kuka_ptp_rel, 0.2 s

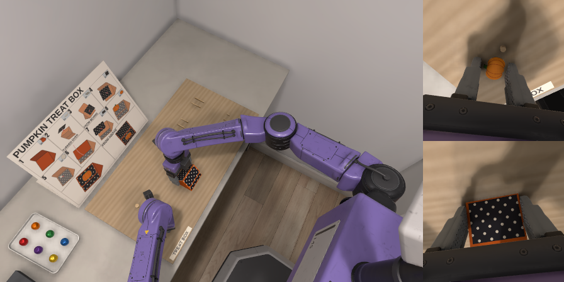R joints 78 14 83 52 -55 -103 -114, 577 -105 30, -20 -1 -98, 8 -100 0, 76. L joints 76 30 84 88 -75 -92 -136, 515 99 21, 0 0 -100, -68 -74 0, 37. Torso joints 817. Base. Camera 326 221 1074, 20 -42 -88, -83 -55 8

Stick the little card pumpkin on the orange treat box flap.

R: GRIP(73.1)
L: GRIP(34.5)
